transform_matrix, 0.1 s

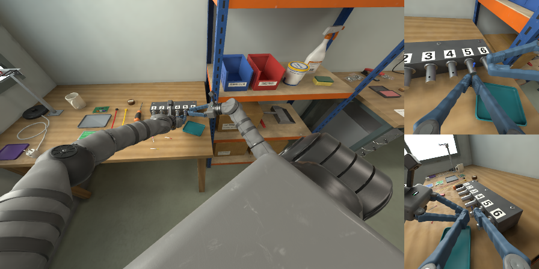R 617 -361 81, 76 56 -34, 59 -81 0, 12. L 633 -311 42, 45 -68 -58, -83 -55 0, 2. Camera 81 -45 621, 51 -38 -78, -60 -80 0
right matrix: 0.277 0.593 0.756 0.617 0.201 -0.806 0.557 -0.361 0.940 -0.002 -0.342 0.081; gripper: 0.012
left matrix: 0.323 -0.834 0.448 0.633 -0.485 -0.552 -0.678 -0.311 0.812 0.002 -0.583 0.042; gripper: 0.002

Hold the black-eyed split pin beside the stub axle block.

left matrix: 0.324 -0.834 0.448 0.633 -0.485 -0.552 -0.678 -0.312 0.812 0.002 -0.583 0.042; gripper: 0.000
